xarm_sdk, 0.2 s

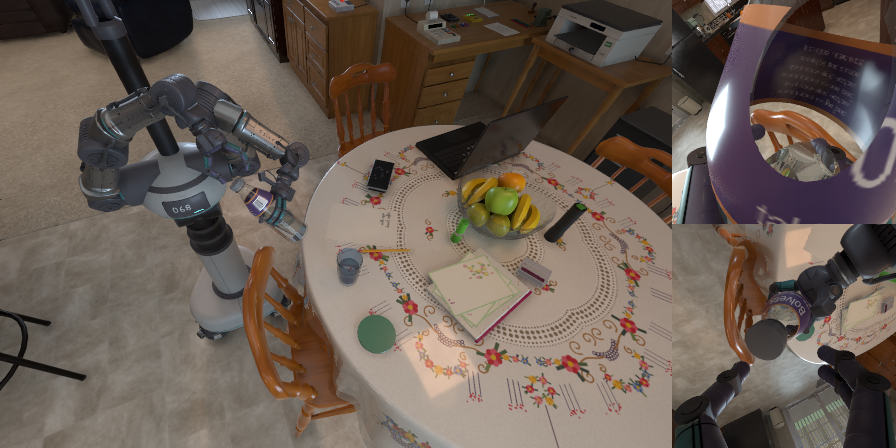R 266 144 326, 40 33 -86, 3 93 37, 47, tips 0 -30 96, 8 28 97, -8 29 96. L 318 182 208, 65 -64 -40, -74 -43 -52, 33, tips 0 24 94, 8 -18 95, -8 -22 95. Camera 790 138 764, -56 26 -78, 40 92 2
right.set_servo_cartesian([266.4, 144.3, 326.1, 156.8, 21.4, 169.4])
right.set_gripper_position(478)
right.move_thumb(0.0, -29.6, 95.8)
right.move_index(7.6, 28.3, 97.1)
right.move_middle(-7.6, 28.6, 96.4)
left.set_servo_cartesian([318.3, 182.4, 207.9, -127.6, -49.1, -104.3])
left.set_gripper_position(337)
left.move_thumb(0.0, 24.1, 94.3)
left.move_index(7.6, -18.1, 95.0)
left.move_middle(-7.6, -22.2, 94.8)

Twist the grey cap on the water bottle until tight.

right.set_servo_cartesian([276.9, 113.9, 335.6, 156.7, 21.4, 169.4])
right.set_gripper_position(470)
right.move_thumb(0.0, -29.7, 95.7)
right.move_index(7.6, 28.6, 96.7)
right.move_middle(-7.6, 28.7, 96.3)
left.set_servo_cartesian([357.1, 197.2, 210.5, -127.0, -53.9, -102.3])
left.set_gripper_position(184)
left.move_thumb(0.0, -10.2, 77.8)
left.move_index(7.6, 6.7, 84.5)
left.move_middle(-7.6, 6.9, 81.6)
